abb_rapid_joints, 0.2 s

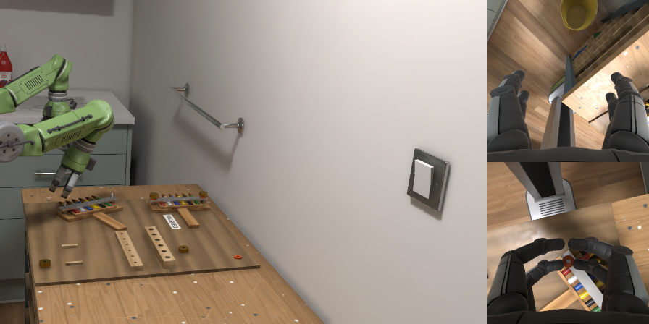R joints -32 2 73 25 124 165 65, 391 79 81, -42 9 -91, 21 98 0, 3, tips 18 -11 127, 18 8 127, -18 15 129, -18 -14 129. L joints 35 -18 93 37 120 147 -142, 422 440 125, 0 0 -100, 68 -73 0, 126, tips 18 74 147, 18 -74 147, -18 -74 147, -18 74 147. Torso joints 706. Base. Camera 223 -1660 701, 37 89 -27, 93 -36 9
T_ROB_R: MoveAbsJ [-31.6,2.4,73.1,25.4,124.0,165.1,64.8], vmax, fine, tool0;
T_ROB_R: g_MoveTo 3.5;
T_ROB_R: Set_thumb [18.5,-11.3,127.4];
T_ROB_R: Set_index [18.4,8.2,126.7];
T_ROB_R: Set_middle [-18.4,14.9,129.3];
T_ROB_R: Set_ring [-18.4,-14.4,129.1];
T_ROB_L: MoveAbsJ [35.4,-17.5,93.1,37.0,120.4,147.4,-142.0], vmax, fine, tool0;
T_ROB_L: g_MoveTo 126.1;
T_ROB_L: Set_thumb [18.4,74.0,146.6];
T_ROB_L: Set_index [18.4,-74.1,146.5];
T_ROB_L: Set_middle [-18.4,-74.1,146.5];
T_ROB_L: Set_ring [-18.4,74.1,146.5];
Set_torso [706.0];
Set_base [0.0,0.0,0.0];

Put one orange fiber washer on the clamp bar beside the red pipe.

T_ROB_R: MoveAbsJ [-31.6,2.7,70.9,27.1,124.7,164.3,65.5], vmax, fine, tool0;
T_ROB_R: g_MoveTo 3.4;
T_ROB_R: Set_thumb [18.5,-12.0,127.2];
T_ROB_R: Set_index [18.4,8.4,126.0];
T_ROB_R: Set_middle [-18.4,8.3,126.0];
T_ROB_R: Set_ring [-18.4,-8.0,125.9];
Set_base [0.0,-0.1,0.0];
